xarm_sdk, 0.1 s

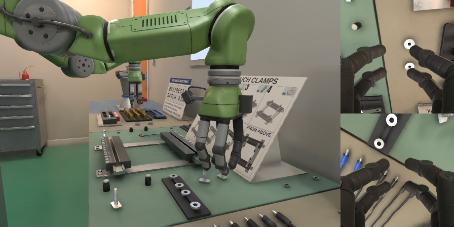R 459 -343 102, 0 -1 -100, 84 55 -1, 20, tips 18 -18 147, 18 18 147, -18 18 146, -18 -18 146. L 432 414 132, 0 0 -100, 9 100 0, 31, tips 18 23 146, 18 -23 147, -18 -23 146, -18 23 146. Base. Camera 230 -706 273, 32 93 -18, 95 -33 1
right.set_servo_cartesian([458.7, -342.5, 101.7, -179.7, 0.3, 123.4])
right.set_gripper_position(133)
right.move_thumb(18.4, -17.7, 146.9)
right.move_index(18.4, 18.1, 146.8)
right.move_middle(-18.4, 17.6, 146.3)
right.move_ring(-18.4, -17.6, 146.3)
left.set_servo_cartesian([431.6, 414.0, 131.8, -179.8, -0.1, 174.8])
left.set_gripper_position(208)
left.move_thumb(18.4, 23.5, 146.3)
left.move_index(18.4, -23.4, 146.5)
left.move_middle(-18.4, -23.1, 146.1)
left.move_ring(-18.4, 22.9, 146.3)
base.move(0.0, 0.0, 0.0)

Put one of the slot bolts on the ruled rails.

right.set_servo_cartesian([463.7, -319.8, 92.7, -179.9, -0.2, 105.6])
right.set_gripper_position(131)
right.move_thumb(18.4, -17.9, 146.5)
right.move_index(18.4, 17.6, 146.3)
right.move_middle(-18.4, 18.0, 146.4)
right.move_ring(-18.4, -18.0, 146.4)
left.set_servo_cartesian([431.7, 414.0, 131.8, -179.8, -0.1, 174.8])
left.move_thumb(18.4, 24.3, 145.8)
left.move_index(18.4, -23.4, 146.2)
left.move_middle(-18.4, -23.4, 146.2)
left.move_ring(-18.4, 23.4, 146.2)
base.move(-0.1, 0.0, 0.0)
